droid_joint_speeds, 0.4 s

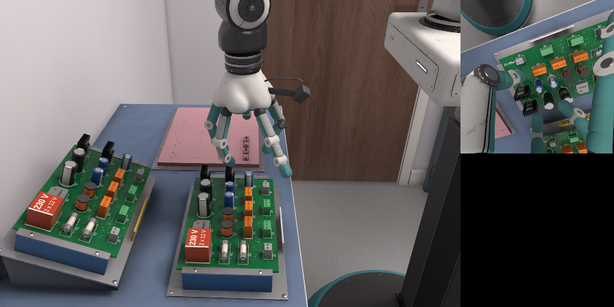R joints -24 28 120 3 32 5, 466 188 136, -2 2 -100, 96 29 -1, 63, tips 0 -40 147, 112 -36 130, 23 32 146, -23 32 146, -113 -37 129. Torso joints 816. Base. Camera 455 846 516, 5 -86 -51, -100 -5 -1

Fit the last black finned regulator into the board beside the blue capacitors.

[-0.24, -0.18, 0.07, -0.08, 0.08, -0.19, 0.38, 0.000, -0.035, 0.000, 0.000, 0.000, 0.000, 0.021, 0.029, 0.000, -0.021, 0.029, 0.000, 0.000, 0.000, 0.000, 0.000, 0.000, 0.000, 0.000]
